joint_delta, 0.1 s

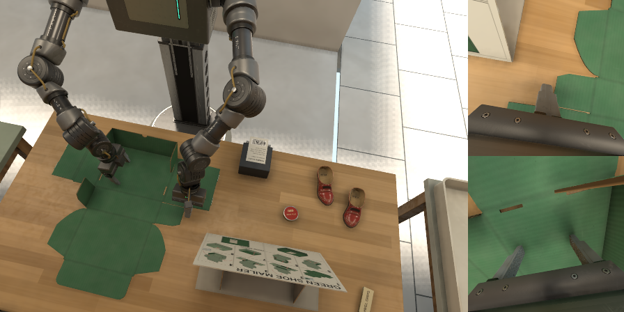R joints 67 12 -91 65 -69 -13 53, 555 -91 16, 1 14 -99, -100 7 0, 90. L joints 82 17 -125 67 -36 -14 -40, 684 207 36, 44 -2 -90, -5 -100 0, 0. Torso joints 801. Base. Camera 1002 375 1144, -47 -3 -88, -16 99 5

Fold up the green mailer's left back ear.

R491496494484516500483500 L484488499473508507493500 T499
